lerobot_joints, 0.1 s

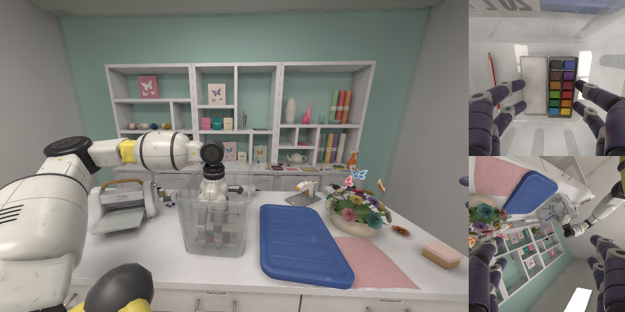R joints 109 53 -87 94 -20 57 56, 687 -133 357, -2 96 -28, -93 9 37, 202, tips 29 -117 235, 29 117 235, -29 117 235, -29 -117 235. L joints -35 111 48 123 -70 90 -97, 511 505 33, 1 1 -100, -81 -59 -1, 118, tips 29 80 235, 29 -64 234, -29 -64 235, -29 79 234. Torso joints 484. Camera 142 63 499, 72 65 -25, 67 -74 0
{"right_j1.pos": 108.6, "right_j2.pos": 52.6, "right_j3.pos": -86.7, "right_j4.pos": 94.0, "right_j5.pos": -20.4, "right_j6.pos": 57.3, "right_j7.pos": 55.7, "right_grip.pos": 100, "right_thumb_x.pos": 29.1, "right_thumb_y.pos": -116.7, "right_thumb_z.pos": 234.6, "right_index_x.pos": 29.5, "right_index_y.pos": 116.5, "right_index_z.pos": 234.7, "right_middle_x.pos": -29.5, "right_middle_y.pos": 116.5, "right_middle_z.pos": 234.6, "right_ring_x.pos": -29.5, "right_ring_y.pos": -116.5, "right_ring_z.pos": 234.6, "left_j1.pos": -34.8, "left_j2.pos": 110.9, "left_j3.pos": 48.3, "left_j4.pos": 122.8, "left_j5.pos": -70.4, "left_j6.pos": 90.0, "left_j7.pos": -96.9, "left_grip.pos": 59, "left_thumb_x.pos": 29.5, "left_thumb_y.pos": 79.6, "left_thumb_z.pos": 234.8, "left_index_x.pos": 29.5, "left_index_y.pos": -64.0, "left_index_z.pos": 234.5, "left_middle_x.pos": -29.5, "left_middle_y.pos": -63.9, "left_middle_z.pos": 234.5, "left_ring_x.pos": -29.5, "left_ring_y.pos": 79.1, "left_ring_z.pos": 234.5, "t1.pos": 484.4}

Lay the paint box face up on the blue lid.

{"right_j1.pos": 108.6, "right_j2.pos": 52.6, "right_j3.pos": -86.7, "right_j4.pos": 94.0, "right_j5.pos": -20.4, "right_j6.pos": 57.3, "right_j7.pos": 55.7, "right_grip.pos": 100, "right_thumb_x.pos": 29.0, "right_thumb_y.pos": -116.8, "right_thumb_z.pos": 234.6, "right_index_x.pos": 29.5, "right_index_y.pos": 116.3, "right_index_z.pos": 234.7, "right_middle_x.pos": -29.5, "right_middle_y.pos": 116.3, "right_middle_z.pos": 234.7, "right_ring_x.pos": -29.5, "right_ring_y.pos": -116.3, "right_ring_z.pos": 234.7, "left_j1.pos": -34.9, "left_j2.pos": 110.9, "left_j3.pos": 48.3, "left_j4.pos": 122.6, "left_j5.pos": -70.3, "left_j6.pos": 90.0, "left_j7.pos": -97.0, "left_grip.pos": 51, "left_thumb_x.pos": 29.5, "left_thumb_y.pos": 61.7, "left_thumb_z.pos": 234.5, "left_index_x.pos": 29.5, "left_index_y.pos": -36.9, "left_index_z.pos": 230.5, "left_middle_x.pos": -29.5, "left_middle_y.pos": -36.5, "left_middle_z.pos": 230.5, "left_ring_x.pos": -29.5, "left_ring_y.pos": 43.9, "left_ring_z.pos": 231.5, "t1.pos": 484.4}
